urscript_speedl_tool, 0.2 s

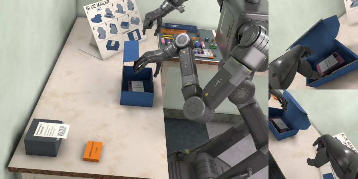R 144 693 1600, -15 99 -7, -90 -17 -40, 34, tips 15 13 124, 15 80 125, 6 44 75, -10 40 66, -22 40 59. L 119 746 1287, -24 97 0, 97 24 0, 78, tips 15 0 125, 21 -93 125, 4 -94 125, -13 -94 121, -27 -94 108. Base. Camera 1694, 5 55 83, 100 -9 0

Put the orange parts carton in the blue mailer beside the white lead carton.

speedl(in_tool([0.000, 0.000, 0.000, 0.00, 0.00, 0.00]), a=5) # right
rq_move(164) # right
set_thumb([0.000, 0.000, 0.000]) # right
set_index([0.000, 0.000, 0.000]) # right
set_middle([0.000, 0.000, 0.000]) # right
set_ring([0.000, 0.000, 0.000]) # right
set_little([0.000, 0.000, 0.000]) # right
speedl(in_tool([-0.232, 0.028, -0.014, -0.37, -0.02, -0.07]), a=5) # left
rq_move(47) # left
set_thumb([0.000, 0.000, 0.000]) # left
set_index([0.000, 0.000, 0.000]) # left
set_middle([0.000, 0.000, 0.000]) # left
set_ring([0.000, 0.000, 0.000]) # left
set_little([0.000, 0.000, 0.000]) # left
set_base([0.000, 0.000, 0.00])
